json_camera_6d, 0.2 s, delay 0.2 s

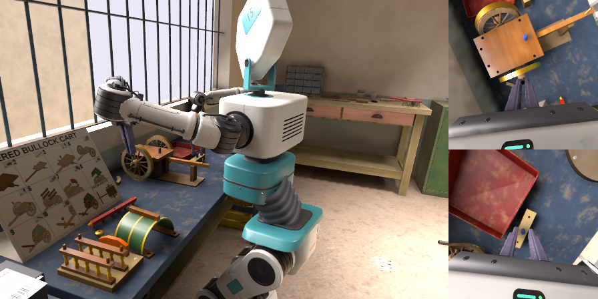R -129 14 1516, -4 95 30, 99 7 -7, 29. L -363 2 1233, 8 88 47, 82 21 -54, 10. Base. Camera 1334, 4 -95 -31
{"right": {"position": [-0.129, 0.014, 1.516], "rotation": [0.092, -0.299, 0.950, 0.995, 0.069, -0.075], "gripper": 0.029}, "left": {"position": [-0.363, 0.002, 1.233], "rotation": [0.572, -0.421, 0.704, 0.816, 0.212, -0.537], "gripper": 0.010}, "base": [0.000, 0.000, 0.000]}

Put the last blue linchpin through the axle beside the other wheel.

{"right": {"position": [-0.129, 0.017, 1.517], "rotation": [0.092, -0.299, 0.950, 0.995, 0.069, -0.075], "gripper": 0.000}, "left": {"position": [-0.363, 0.002, 1.233], "rotation": [0.572, -0.421, 0.703, 0.816, 0.212, -0.537], "gripper": 0.000}, "base": [0.000, 0.000, 0.000]}
